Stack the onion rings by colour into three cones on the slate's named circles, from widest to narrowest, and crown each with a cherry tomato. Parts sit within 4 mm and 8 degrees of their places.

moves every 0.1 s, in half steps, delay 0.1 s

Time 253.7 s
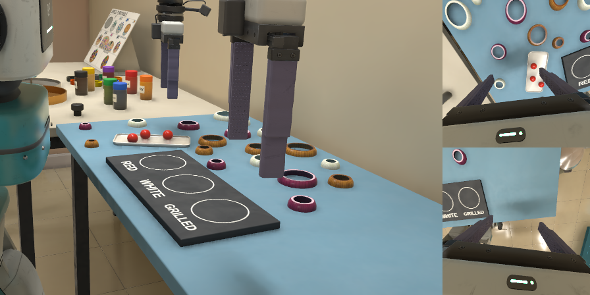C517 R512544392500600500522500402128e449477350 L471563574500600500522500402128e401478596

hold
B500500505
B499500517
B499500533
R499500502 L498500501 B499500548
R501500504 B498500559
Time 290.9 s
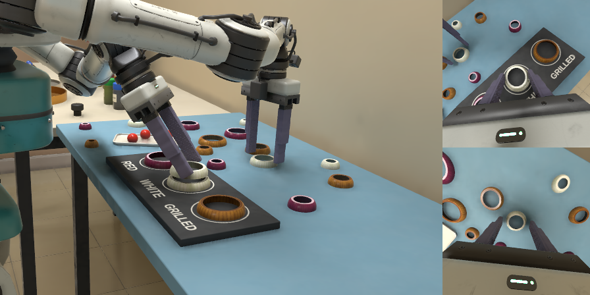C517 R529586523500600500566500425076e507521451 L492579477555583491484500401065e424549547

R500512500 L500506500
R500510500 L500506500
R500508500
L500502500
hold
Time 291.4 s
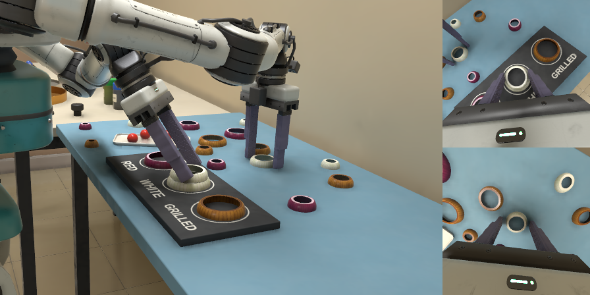C517 R529589523500600500566500425076e507522451 L492581477555583491484500401065e423550547

R500500500
hold
R500500500500500500480 L500500500500500500520
hold
hold
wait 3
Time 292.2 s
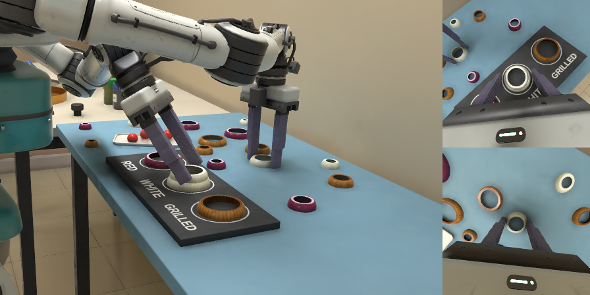C517 R529589523500600500566500425059e507522451 L492581477555583491484500401085e423550547

L500498500
R500494500 L500490500
R500484500 L500480500
R500478500 L496474509499498502500
R500478500 L489470520499494504500
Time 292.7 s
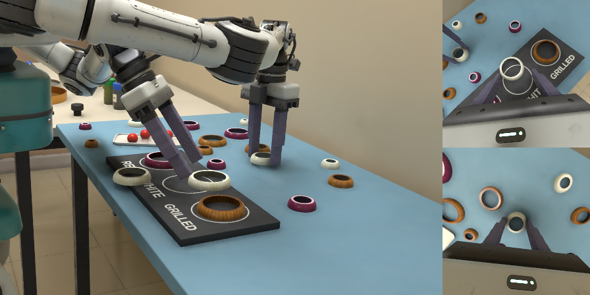C517 R529587523500600500566500424057e507522451 L491578478555583491484500401085e424549547

R497480497 L481470541500488506500
R492480490 L471472563501482511500
R485478479 L460476581503480513500e492482546
R475478471 L455480592502480515500e489460572
R466480464 L454484597500480515500e483442589
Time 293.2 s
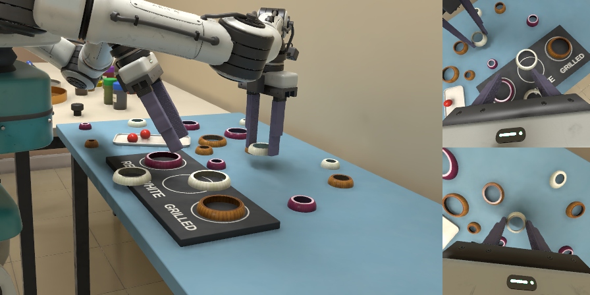C517 R526581520500600500566500425057e509520448 L484570493549587499498500400085e423546553

R464480457 L451488599500480515500e473434594
R462482455 L451492599500480515500e463430594
R460482454 L451494599498480514500e452426589
R458484454 L451496599498480514500e439438581
R460484454 L451498599498478516500e433460565
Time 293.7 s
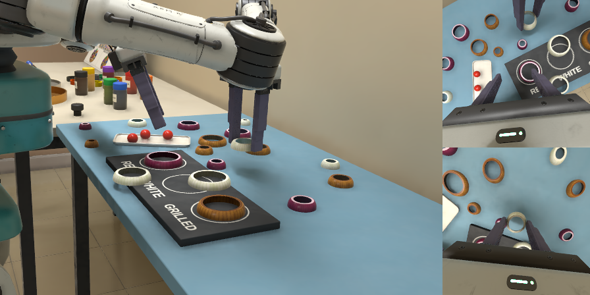C517 R516576508500600500566500425057e512520435 L470567520537593506517500401085e414529578

R462486455 L452500597496480515500
R462488455 L452502597496480514500
R460490454e502496455 L452502597496480514500
R460492454e501494459 L452502597496480514500
R460496454 L452502597496480514500
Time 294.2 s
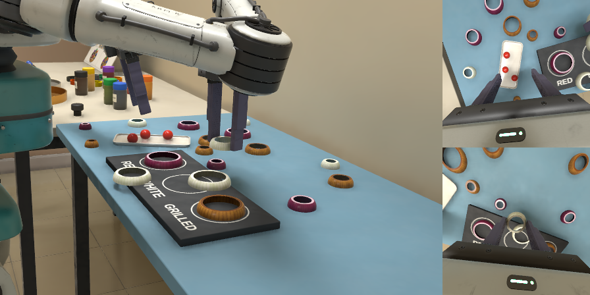C517 R506573496500600500566500425057e512520423 L458567545525597508534499406085e393523592

R460502454 L452504597496480514500
R462506455 L451504599495480513500
R462510455 L454504597495480511500
R463514459 L456504588495480511500
R468516465 L461502577495480511500
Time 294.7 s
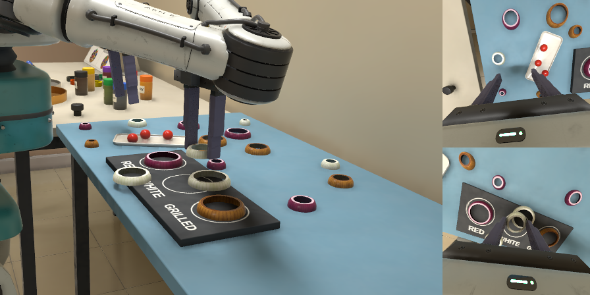C517 R494574483500600500566500425057e511521412 L444568574511599506553499415085e370520598

R478514474 L473502557496484509500
R486512484 L482502537496488507500
R494508492 L491502518
hold
hold
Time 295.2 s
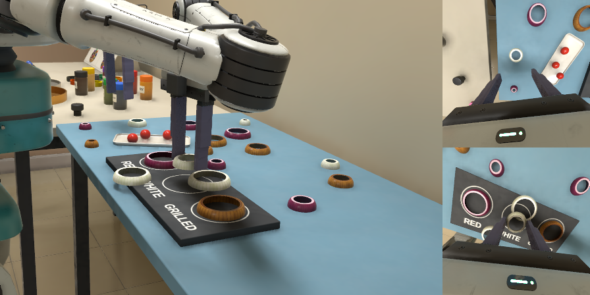C517 R490577478500600500566500424057e510522406 L438569585504600503562499421085e363518598

R500500500
hold
R500502500
R500506500500502500500
R500510500
R500510500
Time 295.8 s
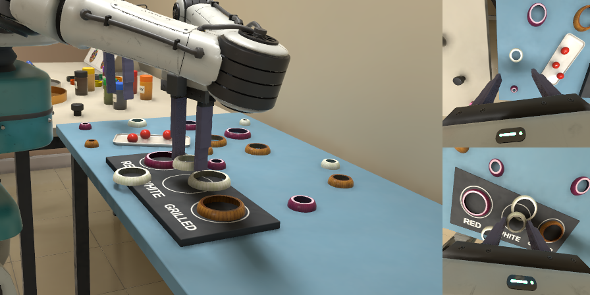C517 R490577477500600500565500424057e510522406 L438569585504600503562500421085e363518598

R500508500
hold
R500502500
hold
hold
R500500500500500500528
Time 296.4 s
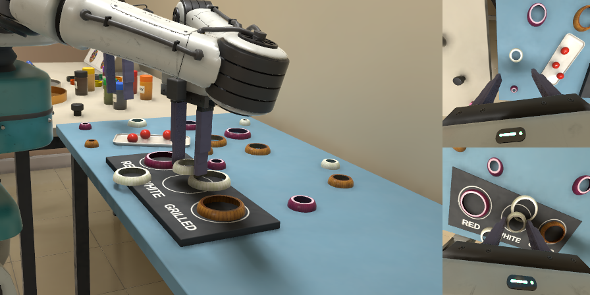C517 R490579478500600500565500424057e510523406 L438569585504600503562500421085e363518598

hold
hold
hold
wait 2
R500498500
R500490500
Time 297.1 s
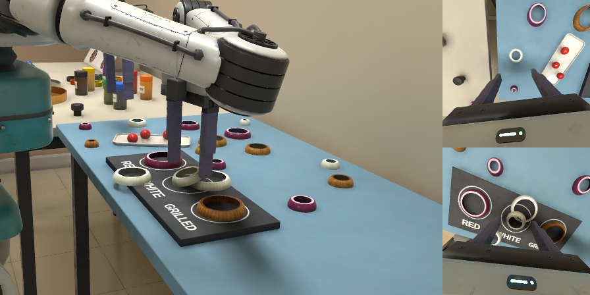C517 R490579478500600500565500424085e510523406 L438569585504600503562500421085e363518598

R499480502
R501474511
R503470521
R505468545e514482549
R509472569e517468569
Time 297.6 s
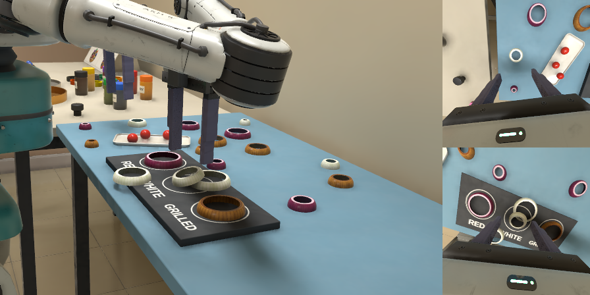C517 R490573481500600500565500424085e511521409 L438569585504600503562500421085e363518598

R512480588e513472584
R513488599
R512500603
R514508603502500499500
R514516605
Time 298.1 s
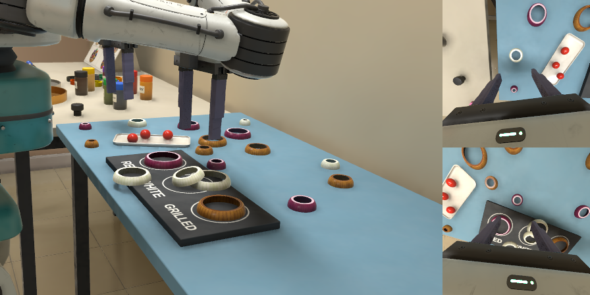C517 R493569506499600499565500424085e513516433 L438569585504600503562500421085e363518598

R514522605
R514526605
R514528605
R514530605
R516532604
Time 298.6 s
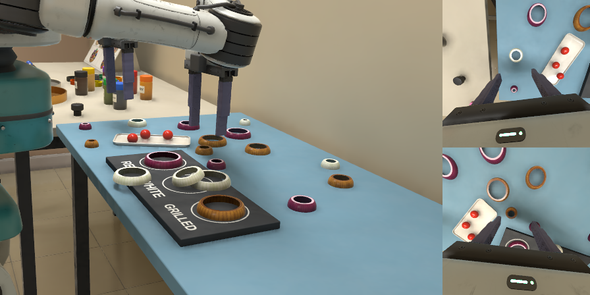C517 R497576535499600499565500424085e505517459 L438569585504600503562500421085e363518598

R514532595
R512528582
R509524560
R507520537
R506512518
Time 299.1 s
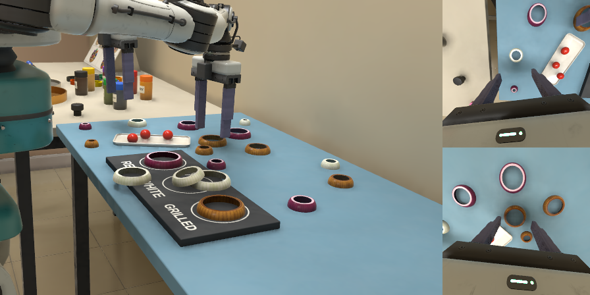C517 R499582555499600499565500424085e487515482 L438569585504600503562500421085e363518598

hold
hold
hold
R500504500
R500508500
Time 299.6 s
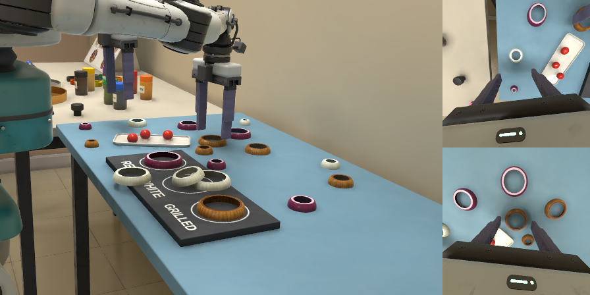C517 R500584558500600500565500424085e485515484 L438569585504600503562500421085e363518598

R502510501
R502510501
R500510500
R499512502
R499512502
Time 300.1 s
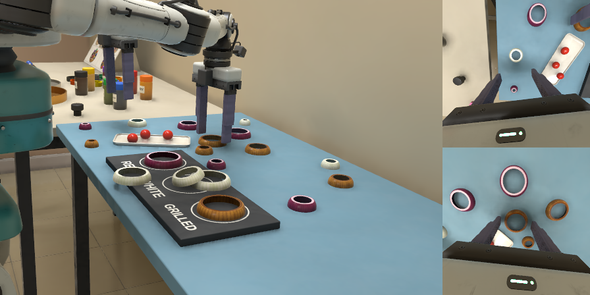C517 R500586558500600500565500424085e484516484 L438569585504600503562500421085e363518598

R500510500
R500510500
R500508500
R500506500
hold
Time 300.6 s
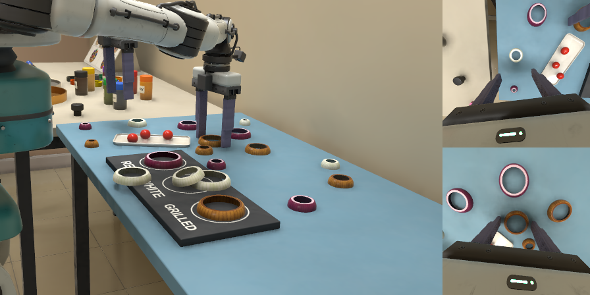C517 R500589558500600500565500424085e483517485 L438569585504600503562500421085e363518598

hold
hold
R500500500500498500480
hold
hold
hold
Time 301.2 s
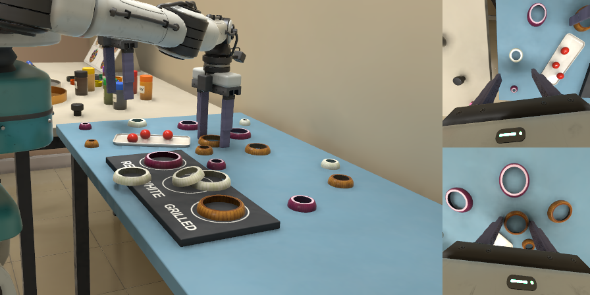C517 R500589558500600500566500425070e483518485 L438569585504600503562500421085e363518598

hold
hold
R500492500 L504500501
R500478500 L510500501
R499468496 L519502497502502499500
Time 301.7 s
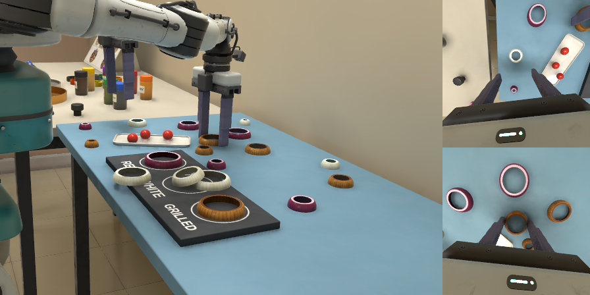C517 R500588558500600500566500425066e483517484 L439569585504600503562500421085e364518598

R500464485e528484479 L532504496503506497500
R502464468500502500500e548484461 L545504495503506497500
R504464445e562498438 L555504494503506497500
R503468424499502502500e568502423 L559506495503506497500
R503472410e564504413 L559506495503506497500e549500494
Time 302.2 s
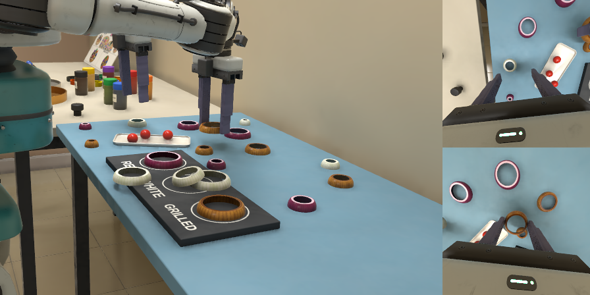C517 R501579551501600501565500424066e494515476 L448570584506600505558500419085e373520598

R503474402498502501500 L559506495503506495500e545498493
R504474400 L559506495503506495500
R506476400498502501500 L559506495502506494500
R506480400 L559508495501508496500
R503482402499502502500 L559508495503506497500
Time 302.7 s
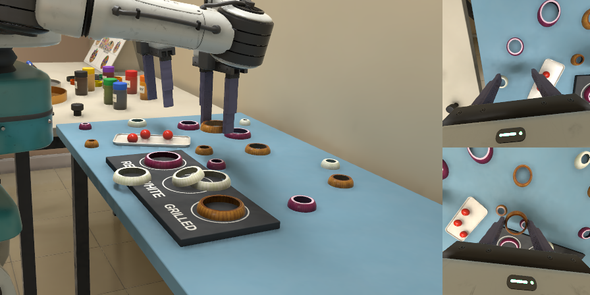C517 R502571522501600501564500423066e509516450 L466572583511599506553500415085e386520595

R503484402 L559508495503506495500
R506486400498502501500e513490410 L559508495503506495500
R504488400498502501500 L559510495503506495500
R505490402498502501500 L559510495503506495500
R505496402498502501500 L559510495502506494500
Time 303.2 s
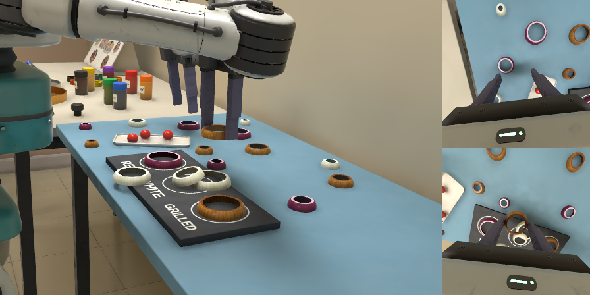C517 R503567495501600501562500422066e513515424 L483575581514599508548500412085e399521590

R505500402499502502500 L559510495502506494500
R506504400499502502500 L559510495503506497500
R506508400498502501500 L560510493503506495500
R503516402498502501500 L559512495503506495500
R504522408 L559516497502506494500
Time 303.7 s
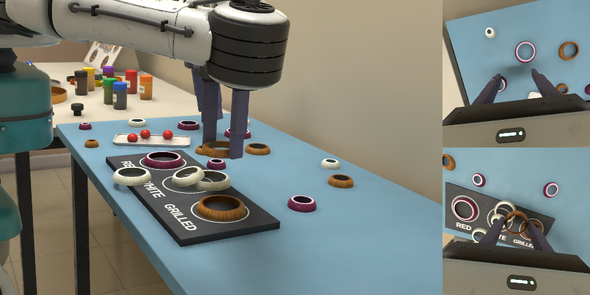C517 R505568467500600501561500421066e508514396 L499577580519598509542500409085e411521583

R503530416500502500500 L559516495502506494500
R503534433 L555516494503506495500
R503534455498502499500 L551514495503506495500
R502532478498502501500 L540514498501506496500
R500528492 L527512499501504496500
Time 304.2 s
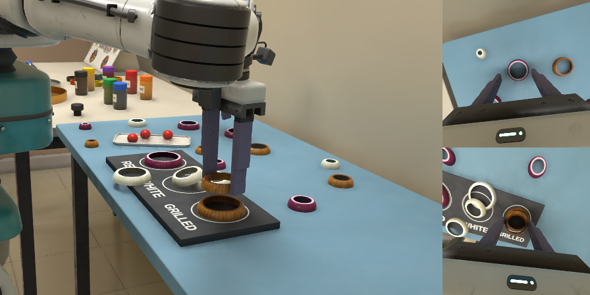C517 R505577449500600500559500419066e496510375 L514582579523597509537500407085e423520572

R501520498 L515508500
R500510500 L506504500
hold
hold
hold
L498502499
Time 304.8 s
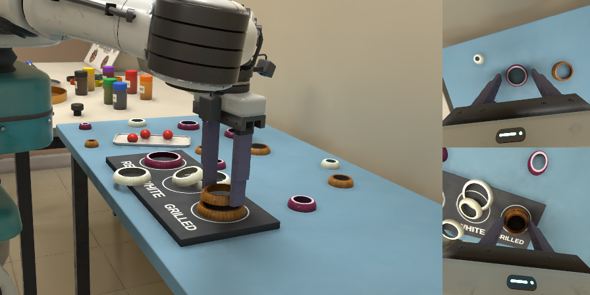C517 R505580449500600500559500419066e496511374 L517583578524597509536500407085e426520569

R500502500500502500500 L498506499500502500500
R499504502 L498510499
R498506501 L498512499
R498506499 L500512500
R500504500 L500512500
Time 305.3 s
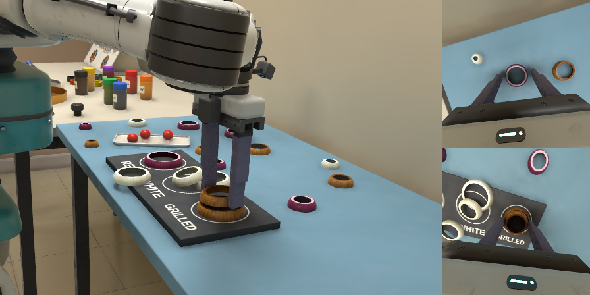C517 R505581449500600500558500419066e496511374 L517585578524597509535500406085e425521569

R500504500 L500512500
R500504500 L500510500
R500504500 L500508500
L501506498
hold
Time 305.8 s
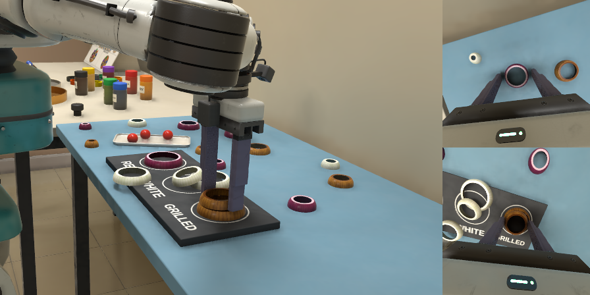C517 R505582449500600500558500419066e496512374 L517588578524597509535500406085e425523569

hold
hold
R500500500500500500517 L500500500500500500480
hold
hold
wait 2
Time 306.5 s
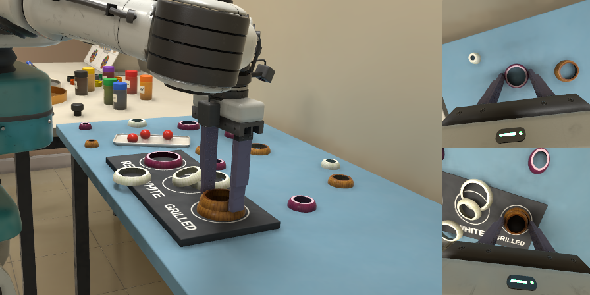C517 R505582449500600500558500419080e496512374 L517588578524597509535500406068e425523569

hold
R500494500 L500492500
R500486500 L500476500
R500476500 L497464495e497478512
R500472500 L491464487
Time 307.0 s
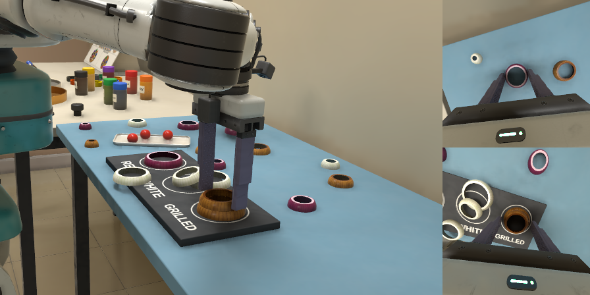C517 R505581449500600500558500419083e496511374 L517586578524597509535500406066e425522569

R500472500 L479468470500502500500
R500474500 L471470447500506500500
R500478500501500498500 L459474429499506502500
R500482500 L450480414499506502500
R501484504502498499500 L447484410498506499500
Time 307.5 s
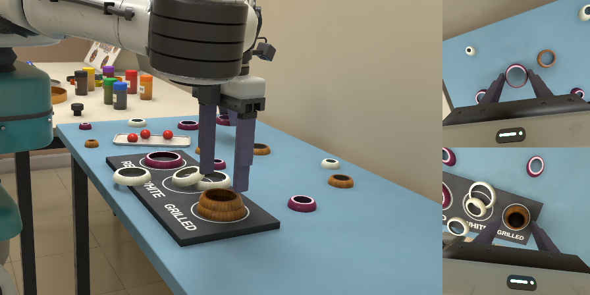C517 R505573449501600500558500419083e496510374 L509577565525596509532501405066e420520575

R503484511 L446488407498506501500
R506488524501498498500 L446490407499506502500e495504503
R510490542501498498500 L446494405499506502500
R514492557501498498500 L446498407499506502500
R516494566503498497500e538508562 L446502407498506501500
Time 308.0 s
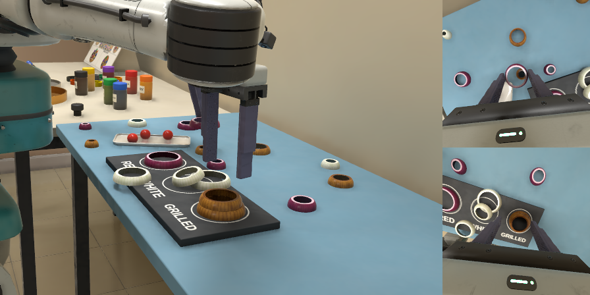C517 R507570456502600502560500420083e499511379 L494573539526596508526501403066e417523577

R517498571e535508563 L448504406498506501500
R518498573 L448508406499506502500
R516500572501498498500 L451514413499506502500
R516502572503498497500 L454518422499506502500
R516504572503498497500 L464518439
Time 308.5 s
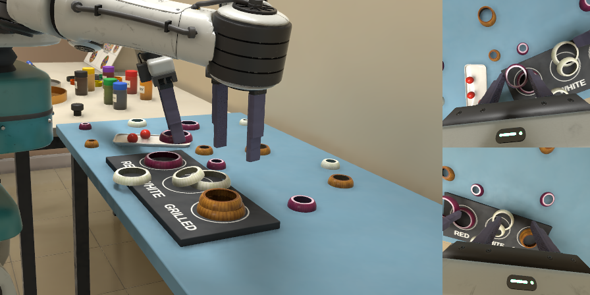C517 R511569474503600503561500421083e509514398 L481575516526596506521500402066e421528572

R518506573503498497500 L478520459498504501500
R518510573 L489514479
R516510572503498497500 L496506493500502500500
R518510573
R518512573503498497500 L500500500
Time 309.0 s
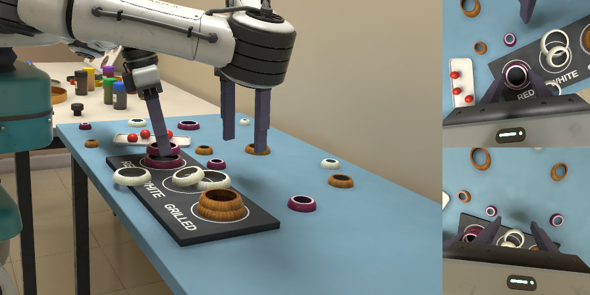C517 R516571494506600504562500422083e513517417 L476579507526597505519500402066e423531567

R516514572
R516514572503498497500
R518514573
R518514573503498497500e491494566
R516514572
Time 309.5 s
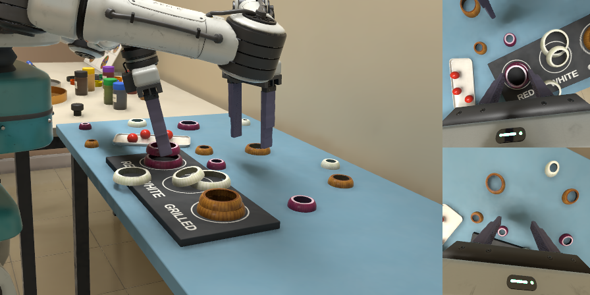C517 R521575516507600506563500423083e512518436 L476579507526597505518500402066e423531567

R516516572503498497500
R518518573
R518516573503500497500
R515516568505498497500
R515518562
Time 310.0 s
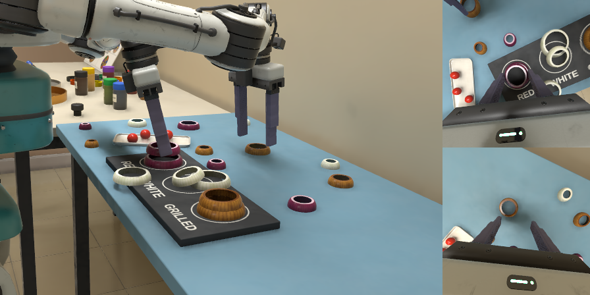C517 R525580536509599507564500423083e506517456 L476579507526597505518500402066e423531567

R512516549503500497500
R508514533
R506510516
R503504505
hold
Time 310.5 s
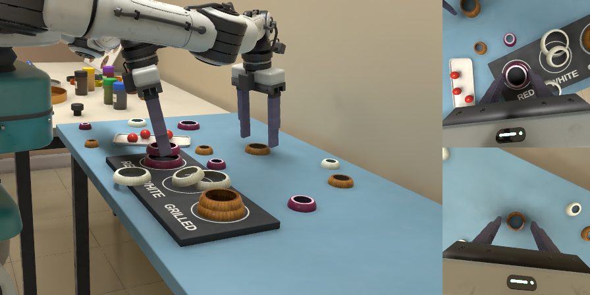C517 R527584546510599509565500424083e500517467 L476579507526597505518500402066e423531567

hold
R500502500500498500493
R500508500 L500502500
R500510500 L500506500
R500510500 L500506500
R500510500 L500504500
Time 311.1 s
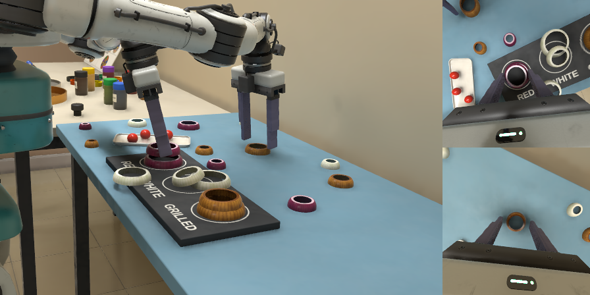C517 R527585546510599509565500424076e499518467 L476580507526597505518500402066e423531567

R500510500 L500504500
R500510500 L500504500
R498512499 L500504500
R498510499 L500504500e499496504
R500508500 L500504500
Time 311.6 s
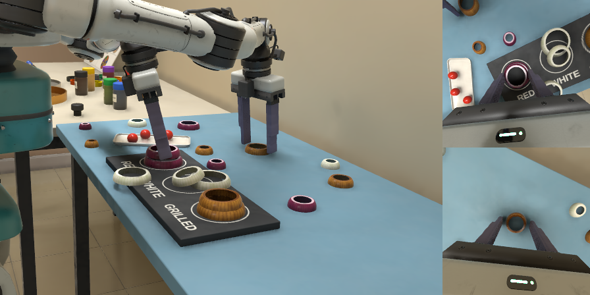C517 R527587546510599509565500424076e499519468 L476581506526597505518500402066e423532567

hold
R500502500 L500502500
hold
hold
hold
R500500500501500498480 L500500500500498500518
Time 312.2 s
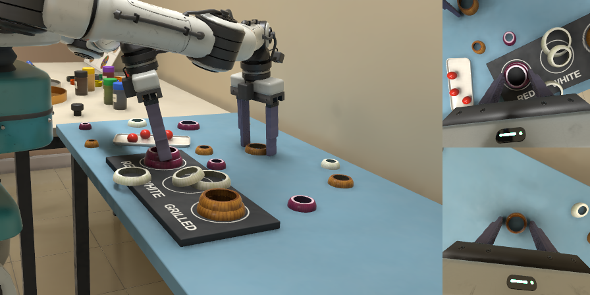C517 R527589546510599509565500424076e499520468 L476582507526597505518500402066e423532567

hold
hold
hold
hold
hold
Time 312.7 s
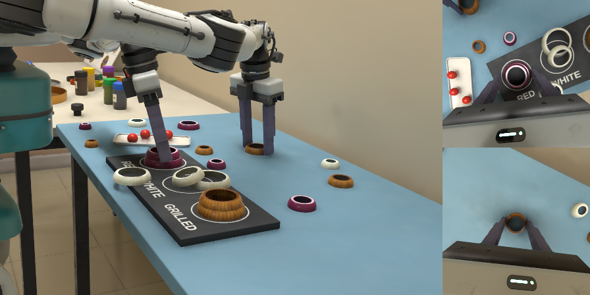C517 R527589546511599509566500424058e499520467 L476582507526597505519500402084e423532567

R500492500 L500496500
R500478500 L500486500
R500466494 L500480500500502500500
R496462482 L499478498502504499500
R492464467 L498476491505508495500
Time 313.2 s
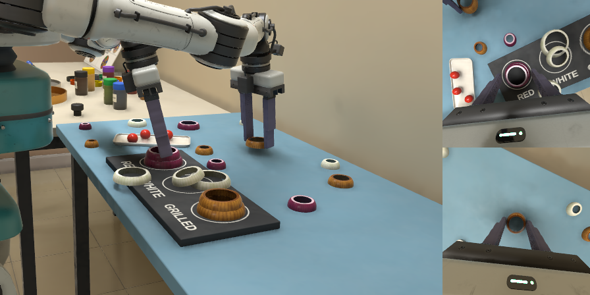C517 R527584545511599509565499424057e500518466 L476579507526596505518500402084e423530567

R488468445499502502500e536490435 L498476485507512489500
R482472425499504502500 L495478480509516488500e513476497
R480474410 L493478478509516488500e518460496
R476478403499502502500 L495478478509516490500e515462498
R476480401499502502500 L494480482507516489500e512470493
